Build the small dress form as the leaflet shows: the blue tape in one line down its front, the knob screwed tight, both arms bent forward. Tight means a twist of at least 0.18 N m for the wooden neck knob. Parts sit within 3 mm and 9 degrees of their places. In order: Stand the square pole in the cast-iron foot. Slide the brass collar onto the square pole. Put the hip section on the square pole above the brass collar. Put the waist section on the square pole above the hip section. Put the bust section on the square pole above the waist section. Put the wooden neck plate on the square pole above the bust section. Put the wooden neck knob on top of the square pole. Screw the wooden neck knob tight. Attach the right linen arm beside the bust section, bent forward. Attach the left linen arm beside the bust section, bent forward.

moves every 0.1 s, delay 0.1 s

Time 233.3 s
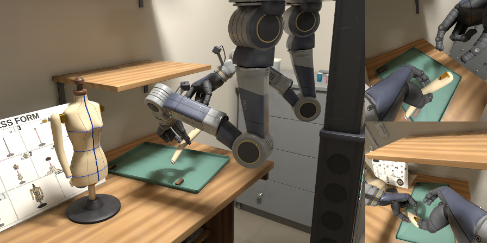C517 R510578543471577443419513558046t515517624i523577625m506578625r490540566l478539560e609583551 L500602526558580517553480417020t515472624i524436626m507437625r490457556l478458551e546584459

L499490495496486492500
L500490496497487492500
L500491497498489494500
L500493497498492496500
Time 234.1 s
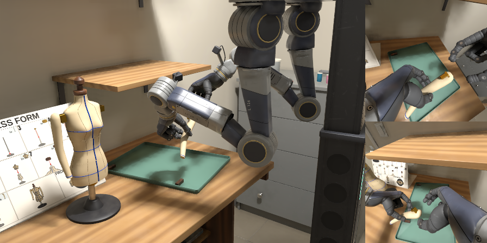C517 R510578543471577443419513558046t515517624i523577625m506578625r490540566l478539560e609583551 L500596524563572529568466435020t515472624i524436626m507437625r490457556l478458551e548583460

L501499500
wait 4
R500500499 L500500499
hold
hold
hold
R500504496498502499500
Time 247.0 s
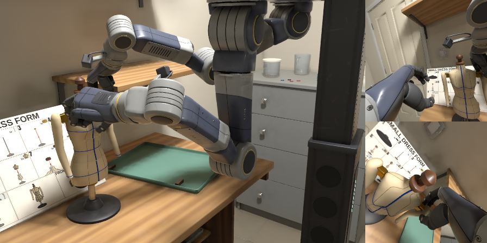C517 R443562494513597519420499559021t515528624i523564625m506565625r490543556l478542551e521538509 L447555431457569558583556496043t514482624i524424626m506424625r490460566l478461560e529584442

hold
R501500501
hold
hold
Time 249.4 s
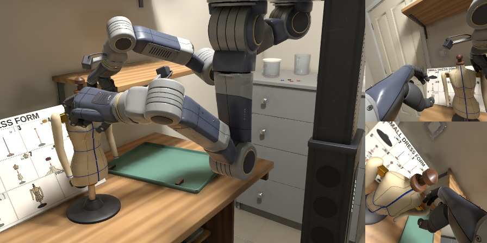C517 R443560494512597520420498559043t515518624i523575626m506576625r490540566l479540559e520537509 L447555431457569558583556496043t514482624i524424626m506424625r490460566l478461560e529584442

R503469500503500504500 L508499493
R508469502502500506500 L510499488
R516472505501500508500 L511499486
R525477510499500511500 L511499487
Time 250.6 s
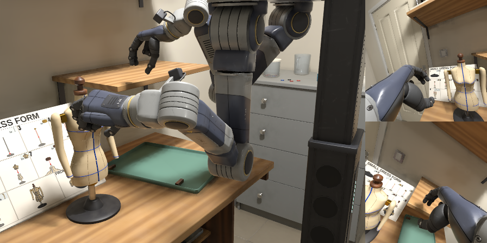C517 R471534506461592510429463561043t515518624i523575626m506576625r490540566l479539560e538564516 L453554423457569558583556496043t514482624i524424626m506424625r490460566l478461560e527583439

Re505503497
hold
hold
hold
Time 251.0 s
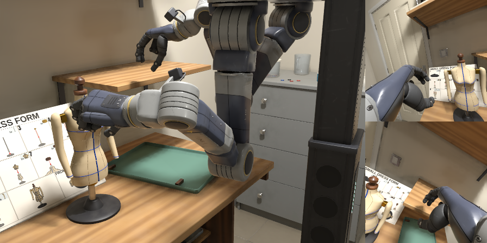C517 R473534508458590510431461562043t515518624i523575626m506576625r490540566l479539560e539565515 L453554423457569558583556496043t514482624i524424626m506424625r490460566l478461560e527584439

hold
hold
hold
hold
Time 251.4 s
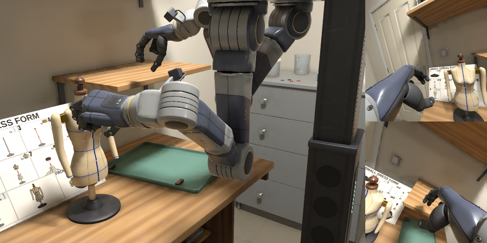C517 R473534508458590510431461562043t515518624i523575626m506576625r490540566l479539560e539565515 L453554423457569558583556496043t514482624i524424626m506424625r490460566l478461560e528584439

hold
hold
hold
hold
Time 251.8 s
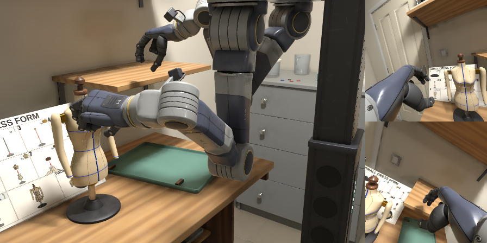C517 R473534508458590510431462562043t515518624i523575626m506576625r490540566l479539560e539565515 L453554423457569558583556496043t514482624i524424626m506424625r490460566l478461560e528584439

done
